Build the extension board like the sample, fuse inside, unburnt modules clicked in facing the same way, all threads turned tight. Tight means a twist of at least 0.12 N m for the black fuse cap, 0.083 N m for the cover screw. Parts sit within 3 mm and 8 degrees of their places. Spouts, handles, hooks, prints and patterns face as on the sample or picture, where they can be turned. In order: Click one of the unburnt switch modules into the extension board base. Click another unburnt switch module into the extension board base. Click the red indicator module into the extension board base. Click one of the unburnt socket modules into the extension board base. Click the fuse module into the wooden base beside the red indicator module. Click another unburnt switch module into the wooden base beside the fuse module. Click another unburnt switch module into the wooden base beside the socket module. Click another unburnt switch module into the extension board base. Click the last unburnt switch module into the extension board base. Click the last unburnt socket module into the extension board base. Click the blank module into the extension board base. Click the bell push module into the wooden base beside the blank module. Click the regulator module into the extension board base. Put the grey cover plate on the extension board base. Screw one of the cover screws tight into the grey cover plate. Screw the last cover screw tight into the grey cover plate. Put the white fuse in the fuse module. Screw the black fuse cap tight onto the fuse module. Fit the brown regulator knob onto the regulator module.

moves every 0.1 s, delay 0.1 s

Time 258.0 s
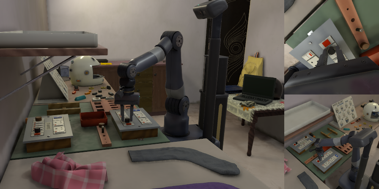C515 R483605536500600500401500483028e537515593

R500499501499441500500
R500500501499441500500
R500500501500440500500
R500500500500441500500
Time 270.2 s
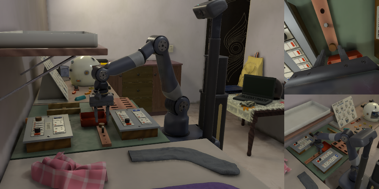C515 R451612549501600500404500472041e519521588

hold
R501499500500500500500
hold
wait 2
R500502500
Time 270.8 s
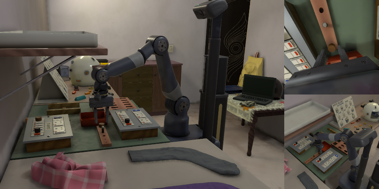C515 R451612549500600500404500472041e519521588

R500505500
R501508500
R501509500
R501507501
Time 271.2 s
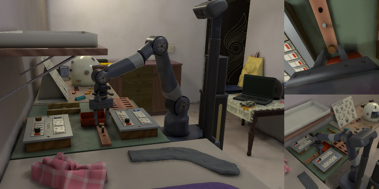C515 R451615548500600500404500472041e518522587

R500504501
hold
hold
R501499501500500500476
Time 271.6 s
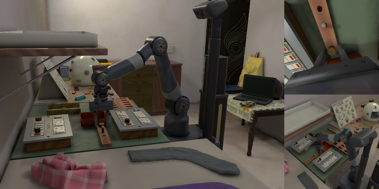C515 R451616548500600500404500472041e517522587

hold
hold
hold
hold
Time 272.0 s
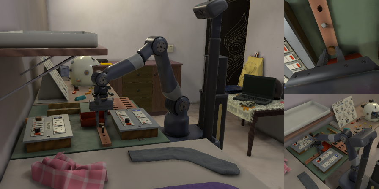C515 R451616548500600500404500472027e517522587

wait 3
R500494500
R501487501
R504481504
R508478509
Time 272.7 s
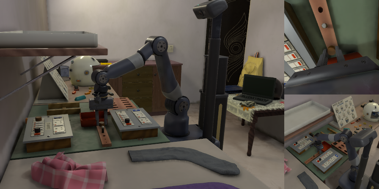C515 R452613549500600500404500472027e519521588

R517479520
R527482530
R533485536
R534488537
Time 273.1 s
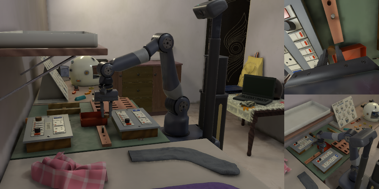C515 R460605558500600499404500472027e532516597

R530492533
R524495526
R515499516
R508502509500501500500
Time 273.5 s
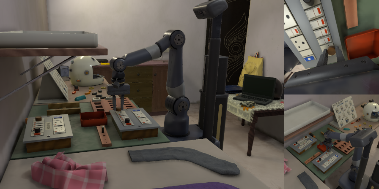C515 R472602571500600499404500472027e544513604

hold
R501500501500500500500
hold
hold
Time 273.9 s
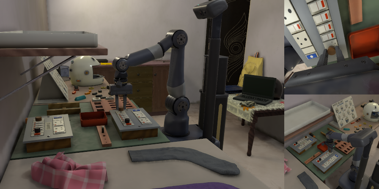C515 R473602572500600500404500473027e545513604

hold
R499502500
R499504500
R499505500
R500504500
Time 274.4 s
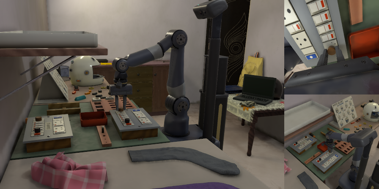C515 R473603572500600500404500473027e544513604

R500503500
hold
hold
hold
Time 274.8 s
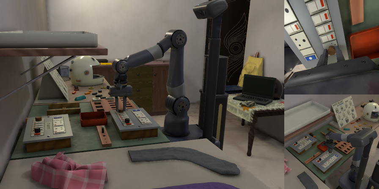C515 R473605572500600500404500473027e544513604

R500503501
R500505501500500500510
R500504501
hold
hold
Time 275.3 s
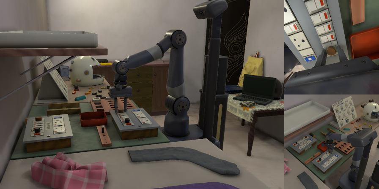C515 R473606572500600500404500473037e543513603

R500499500
R500495500
R500491500
R500488501
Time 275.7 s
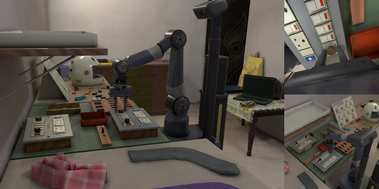C515 R473604572500600500404500473037e544513604

R500489501
R501493501
hold
hold
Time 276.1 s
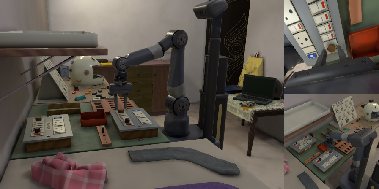C515 R473601572500600500404500473037e545513604

R500500500500500500475
hold
hold
hold
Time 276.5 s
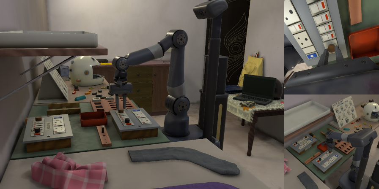C515 R473601572500600500404500473015e545513604

hold
hold
R500500501499500500488
R500503501
R500507501500500500500
